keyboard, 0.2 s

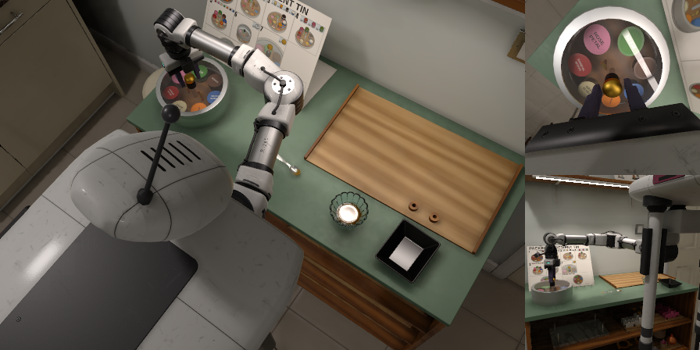R -320 1197 918, 1 100 0, 86 -1 52, 41. Base. Camera 1312, -8 89 44, 100 9 0

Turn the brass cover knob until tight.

> x22
